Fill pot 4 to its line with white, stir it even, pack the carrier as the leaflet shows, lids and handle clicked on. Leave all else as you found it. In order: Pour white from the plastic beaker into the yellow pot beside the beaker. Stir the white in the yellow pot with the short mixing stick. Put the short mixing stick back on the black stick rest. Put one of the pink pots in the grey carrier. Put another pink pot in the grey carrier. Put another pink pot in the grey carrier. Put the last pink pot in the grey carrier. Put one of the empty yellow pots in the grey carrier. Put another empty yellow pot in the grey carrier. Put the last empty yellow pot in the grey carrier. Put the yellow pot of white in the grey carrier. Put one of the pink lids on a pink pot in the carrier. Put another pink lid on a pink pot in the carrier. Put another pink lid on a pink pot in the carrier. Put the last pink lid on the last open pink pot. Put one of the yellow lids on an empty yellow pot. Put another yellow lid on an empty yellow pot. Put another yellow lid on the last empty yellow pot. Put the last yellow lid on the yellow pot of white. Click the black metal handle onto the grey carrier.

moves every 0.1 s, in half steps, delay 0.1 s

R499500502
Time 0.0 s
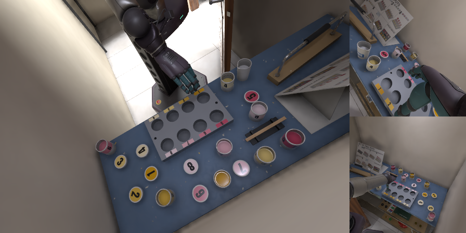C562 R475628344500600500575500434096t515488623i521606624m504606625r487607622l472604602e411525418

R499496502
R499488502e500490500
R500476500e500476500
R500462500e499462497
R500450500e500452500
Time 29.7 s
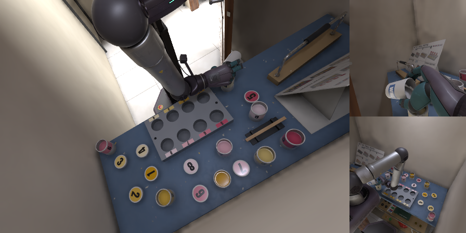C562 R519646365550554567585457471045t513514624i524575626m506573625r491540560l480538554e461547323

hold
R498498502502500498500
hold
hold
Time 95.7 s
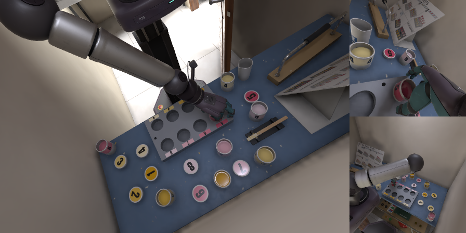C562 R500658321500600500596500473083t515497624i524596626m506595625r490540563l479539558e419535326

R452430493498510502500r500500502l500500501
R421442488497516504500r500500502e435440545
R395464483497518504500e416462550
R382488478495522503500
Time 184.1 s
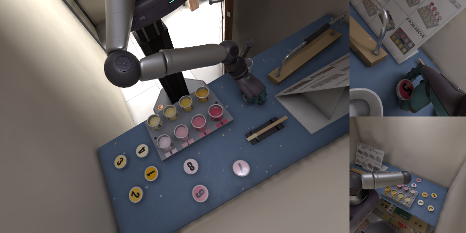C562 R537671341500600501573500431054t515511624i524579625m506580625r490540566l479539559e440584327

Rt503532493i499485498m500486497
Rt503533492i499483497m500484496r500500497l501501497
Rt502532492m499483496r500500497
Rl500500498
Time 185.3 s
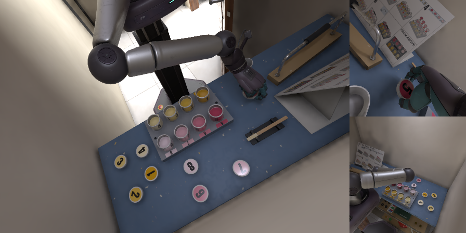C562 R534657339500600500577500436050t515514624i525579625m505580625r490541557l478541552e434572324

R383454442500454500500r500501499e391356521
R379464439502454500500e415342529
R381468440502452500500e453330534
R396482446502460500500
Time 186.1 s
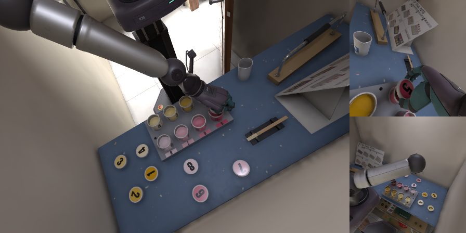C562 R501647322500600500597500476050t515514624i525579625m505580625r490543556l478541551e413531330

hold
hold
hold
hold
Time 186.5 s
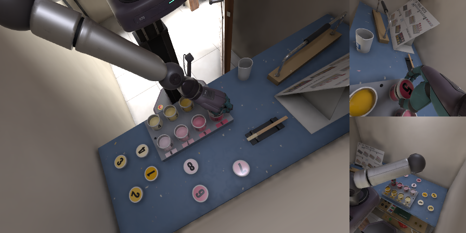C562 R499649321500600500597500477050t515514624i525579625m505580625r490543556l478541551e413531329

R502498502
hold
Ri497482497m501483496
R500500502
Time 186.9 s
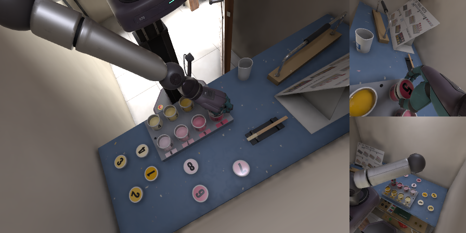C562 R500649321500600500597500477050t515514624i525579625m505580625r490543556l478541551e414531329

R500500502
hold
hold
hold
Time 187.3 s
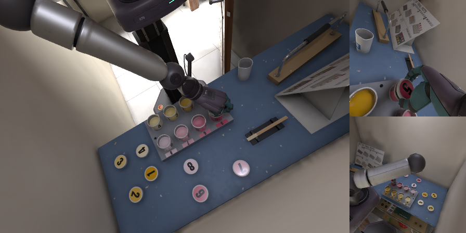C562 R500649321500600500597500477050t515514624i523579625m507580625r490543556l478541551e414531329

R500502502
R500506502502502500500
R500510502
R500512502
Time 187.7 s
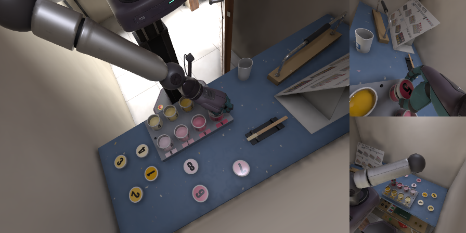C562 R500649321500600500597500477050t515514624i523579625m507580625r490543556l478541551e414532329

R500514502
R498512502
R498508502
hold
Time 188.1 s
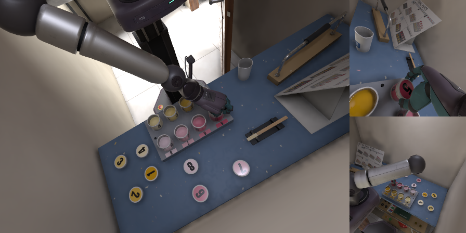C562 R500652321500600501597501477050t515514624i523579625m507580625r490543556l478541551e414534329

hold
R500502502
R500506502
R500510502498498500500
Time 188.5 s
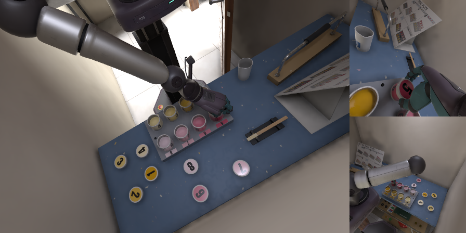C562 R500652321500600501597500477050t515514624i523579625m507580625r490543556l478541551e413535329

R500514502
R500518502
R500522502
R498528502
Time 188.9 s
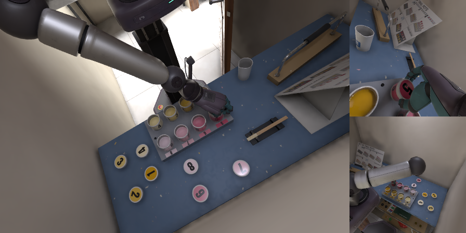C562 R500652321500600500597500477050t515513624i523578625m507579625r490543556l478541551e413536328

R498530502i499484497m499485496
R500500500500500500500
R498498502
hold
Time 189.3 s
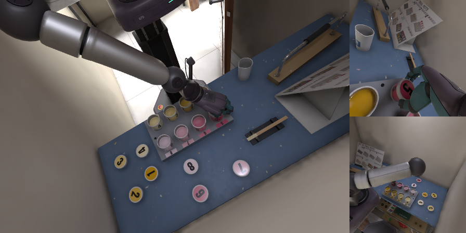C562 R500653321500600500597499477050t515513624i524577625m506578624r490543556l478541551e413536328

hold
hold
hold
R498500502t501526496i499488499m500489498
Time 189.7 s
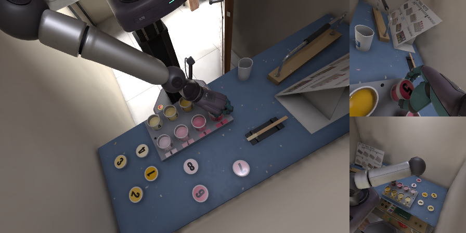C562 R500653321501600500597499477050t515513624i524577625m506578624r490543556l478541551e413536329

Rt500509500i500496500m500496500
R498498502t500499500i500501500m500501500
Rt500497500i500503500m500503500
Rt500495500i500505500m500505500
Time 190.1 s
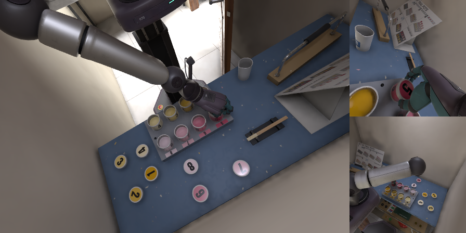C562 R500652321501600500597499477053t515511625i524579625m506579625r490543556l478541551e413536329

Rt500485499i499516500m500516500r500500503l500499502
Rt500488500i500513500m500513500r500499504l501498505
Rt500494500m500508500r500498507l500499504
R500500502i500501500r500499504
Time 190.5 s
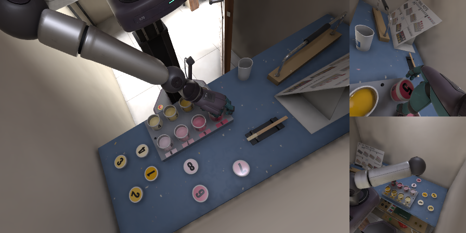C562 R500652321500600500597500477079t515499624i524593626m506593625r490542559l478540553e413536329

R498486498t500497500i500504500m500504500r500501503l500500502
R496464491t500497500r500500502
R488458465500502500500i500503500r500500502
R477474427l500500502
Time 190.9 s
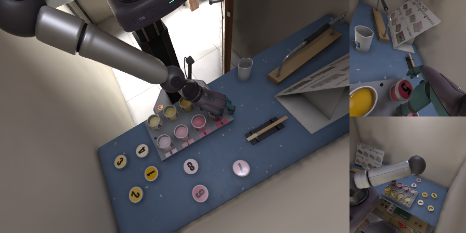C562 R500650321501600500597500477087t515496624i524597626m506597625r490541564l478540557e413533329

R469498393502504500500r500500502
R462514375502504500500r500499501
R461518371500506500500r500499501l501500501
R460520373e560510483
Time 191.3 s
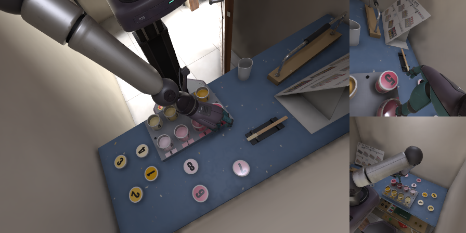C562 R495648305500600501597500476088t515495624i524598626m506598625r490541566l478540559e422524329

R460522373498504502500l501499501e559524480
R461524371500504502500e555540477
R461524371500506502500e547554478
R458522372e538566479
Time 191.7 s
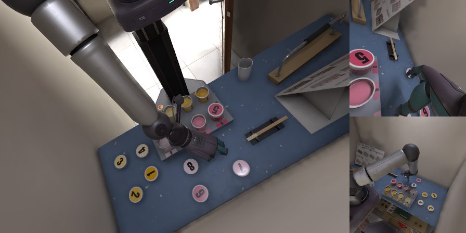C562 R488652283500600501596500473088t515495624i524598626m506598625r490540566l479539560e432527326

R460522373498506500500e536578480
R460522373
R467530390498504500500
R474542420
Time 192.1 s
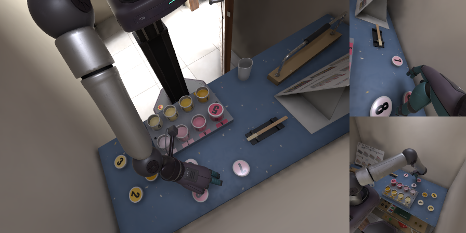C562 R481657260500600501595500470088t515495624i524598626m506598625r490540566l479539560e439540322

R486542455
R493528480
hold
hold
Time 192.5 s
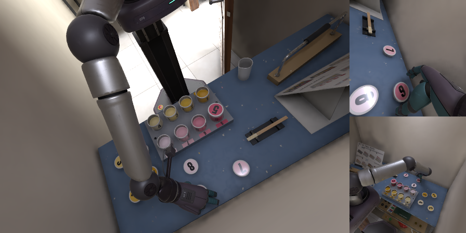C562 R478663249500600501595500469088t515495624i524598626m506598625r490540566l479539560e441555321

hold
R498514502498502500500t500505500i500495500m500495500
R498528502i500490500
R498540502t500505500i500496500m500495500
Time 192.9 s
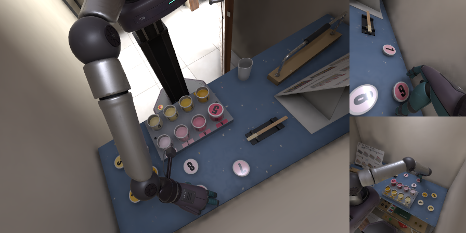C562 R478664249500600500595500469085t515497624i524597626m506597625r490540566l479539560e441556321

R500540502t500505500i500496500m500495500
R500528502t500505500m500495500
R499514504t500507500i499496500r500500499l500500499
Rt500502500i500499500r500501500l500501500
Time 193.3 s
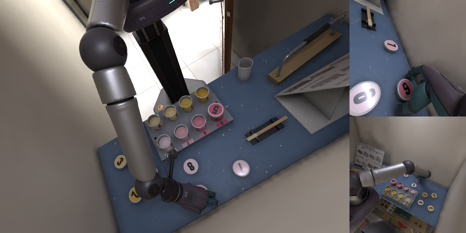C562 R478671249500600500595500468071t515503624i524589626m506590625r490540566l479539560e442563321

Rt500510500i500495500m500495500r500500499l500500499
Rt500499500i500501500m501500500r500500501l500500501
Ri500501500
Rt500503500i500496500m500495500
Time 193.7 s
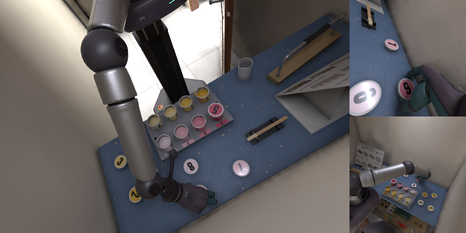C562 R478671249500600500595500468061t515511625i524586626m506586625r490540566l479539559e442563321

R502498502t500504500i500496500m500495500
R502498502498498500500i500496500m500495500l500500499
Rt500504500i500496500m500495500
Ri500495500m500495500
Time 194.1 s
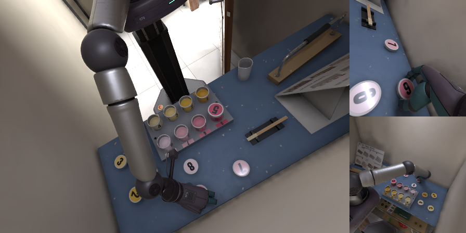C562 R478671249500600500595500469057t515511625i524583626m506583625r490540567l478539560e442563321

Rt500499500m499500500
Rt500501500i500500499m500499500r500500499
Rt501513499i500495500m500494499r500500498l501500499
Rt502526495i499489498m500488497r500500497l501500497
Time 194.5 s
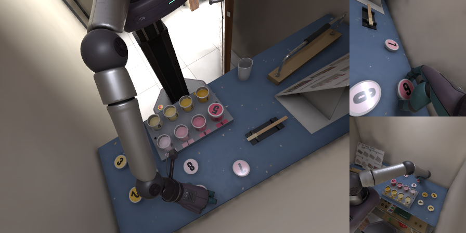C562 R478671249500600499595500469055t515511625i524580626m506581625r490540566l478539559e442563321

Rt502533493i499485498m500484496r500500497
Rt502531493i498485498r500500497l501500497
Rt502532492i498482497m499482495r500500497
Rr500500497l501501498
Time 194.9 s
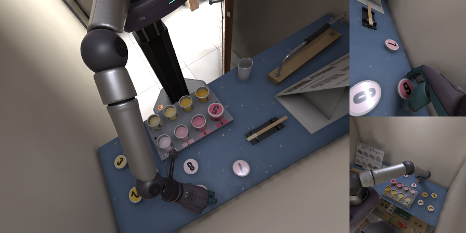C562 R478671249500600499595500469051t515514624i524580625m507580625r490540563l479539556e442563321

Rr500500497l500500498
R500494502
R499474504i499483497r500501497l500500498
R501450508
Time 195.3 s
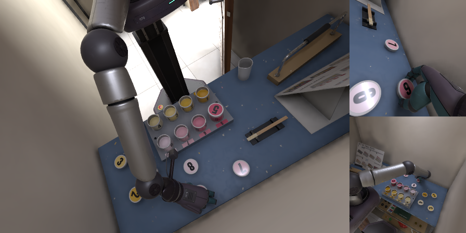C562 R478671249500600499595500469050t516514624i523579625m505580625r490540560l479539554e442563321

R501426529500502500500
R504418558500504500500r499501499l500501499
R506428591500506500500
R508446611502506500500
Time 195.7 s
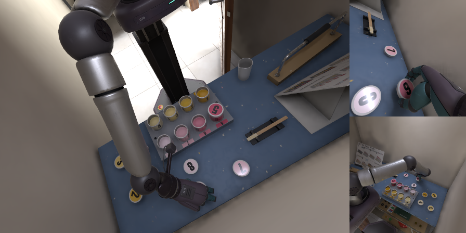C562 R478661253500600499595499468050t516514624i524579625m505580625r490541557l479540552e439548321

R508462623502506500500t501532492r500501499l500501499e457402525
R509468628502506500500e450420528
R509468630500506500500
R509468630500506500500
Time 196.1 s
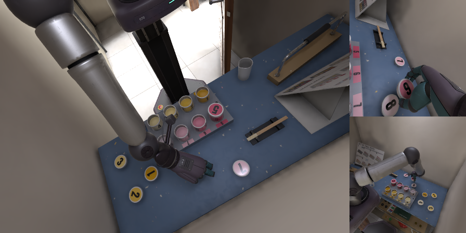C562 R480653272500600499593500464050t515514624i524579625m505580625r490542556l478541551e430530325

R509468628502508500500
R509470628502508500500
R510470626502508500500
R509474620
